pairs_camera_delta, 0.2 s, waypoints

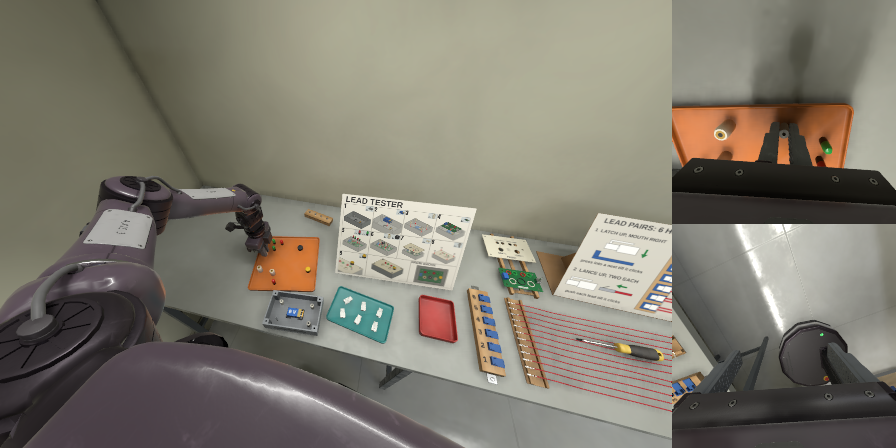R 446 525 330, 0 66 75, -49 65 -57, 110. L -279 108 878, 0 66 75, 14 -74 65, 11. Base. Head 23 49. Camera 756, 0 -66 -75

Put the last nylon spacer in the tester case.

R: rotation rx=+0.0 ry=+0.0 rz=+0.0 | L: position x=+0 y=+0 z=+0 rotation rx=+0.1 ry=+0.0 rz=+0.0 grip=-5 | base forward=+0 left=+0 turn_left=+0.0
